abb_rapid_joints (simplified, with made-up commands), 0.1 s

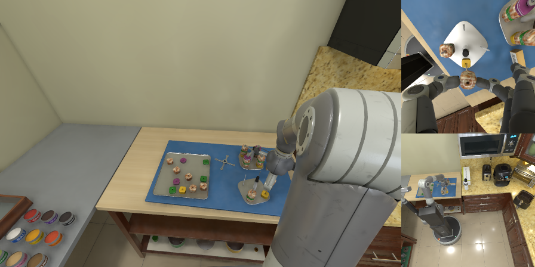R joints 4 9 -20 122 -12 55 -1, 458 -170 134, 3 -3 -100, 77 -63 4, 30, tips 0 -28 158, 30 100 174, 0 25 160, -30 100 174. Torso joints 732. Base. Head -2 39. Camera 27 154 753, 78 -3 -63, -4 -100 0
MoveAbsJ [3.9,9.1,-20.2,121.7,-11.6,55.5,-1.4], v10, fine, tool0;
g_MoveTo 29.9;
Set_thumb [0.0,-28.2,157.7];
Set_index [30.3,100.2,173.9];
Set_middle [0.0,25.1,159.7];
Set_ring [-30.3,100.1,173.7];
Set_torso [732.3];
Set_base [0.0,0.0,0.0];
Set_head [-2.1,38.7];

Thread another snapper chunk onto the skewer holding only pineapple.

MoveAbsJ [4.0,10.5,-19.9,122.7,-9.9,52.6,-1.1], v100, fine, tool0;
g_MoveTo 15.0;
Set_thumb [0.0,-25.7,157.0];
Set_index [30.3,100.1,174.0];
Set_middle [0.0,20.4,157.8];
Set_ring [-30.3,100.4,173.7];
Set_base [0.2,0.0,0.0];
